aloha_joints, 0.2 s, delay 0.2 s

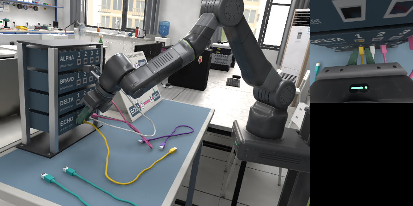R joints -37 58 65 -41 39 74, 721 326 94, 56 -9 -83, -16 -99 0, 23. Torso joints 480. Camera 374 1061 414, 15 -94 -29, -98 -18 11
[-0.650, 1.009, 1.137, -0.708, 0.686, 1.300, 0.21, 0.480]

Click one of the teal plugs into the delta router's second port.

[-0.657, 0.993, 1.144, -0.703, 0.696, 1.298, 0.21, 0.480]
